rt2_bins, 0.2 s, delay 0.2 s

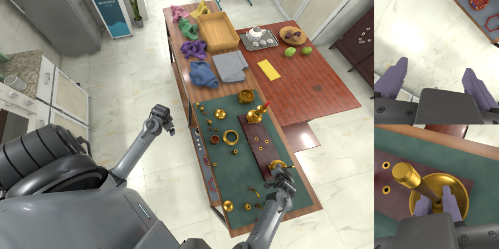R 636 -290 109, 67 0 -74, 0 -100 0, 22. L 317 338 164, 0 0 -100, 0 -100 0, 94. Base. Camera 199 40 977, 25 26 -93, 72 -70 0

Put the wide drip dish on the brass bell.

0 128 128 128 128 128 128 167 128 128 128 128 128 128 0 128 128 128
